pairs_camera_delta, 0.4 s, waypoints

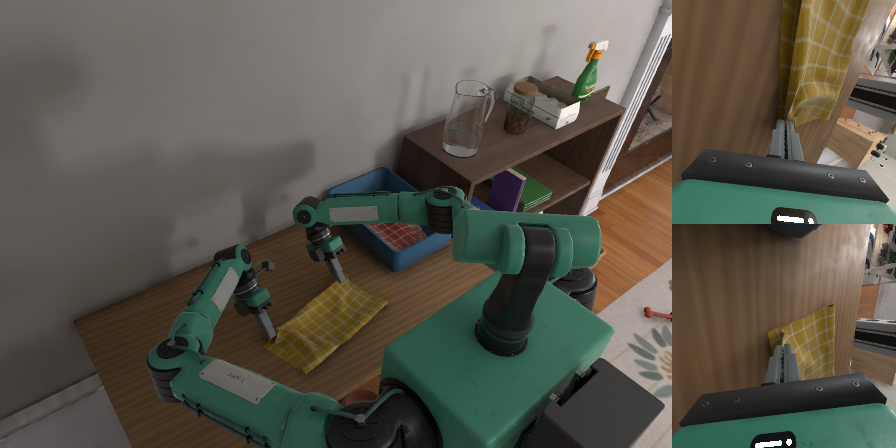R 9 150 1540, 41 88 24, 61 -7 -79, 2. L -168 275 1388, 41 88 23, 61 -7 -79, 2. Base. Camera 1158, 4 -75 -66

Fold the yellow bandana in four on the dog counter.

R: position x=-4 y=+2 z=+5 rotation rx=-0.8 ry=+0.9 rz=-0.4 grip=+1 | L: position x=-3 y=+2 z=+6 rotation rx=-0.7 ry=+0.7 rz=-0.6 grip=+1 | base forward=+0 left=+1 turn_left=+0.0
